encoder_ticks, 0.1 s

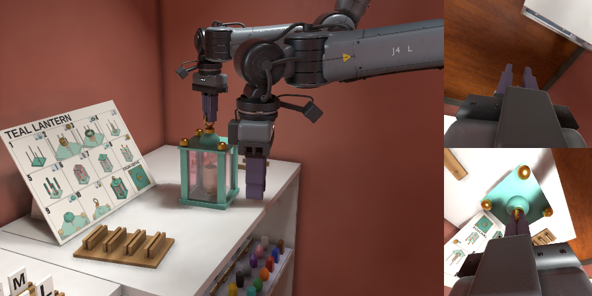R joints 19 -6 -23 71 70 -92 66, 491 -140 247, 0 0 -100, -93 37 0, 6. L joints -38 -5 4 125 27 -87 -21, 202 290 244, 0 0 -100, 22 -98 0, 24. Torso joints 786. Base. Camera -16 927 522, 39 -87 -30, -91 -40 0
2265,1975,1790,2851,2840,1003,2794,6,1616,1990,2093,3472,2359,1062,1811,24,786,0,0,2048

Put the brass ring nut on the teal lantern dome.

2263,1974,1787,2852,2850,1003,3089,46,1616,1989,2093,3472,2359,1063,1810,24,786,0,0,2048
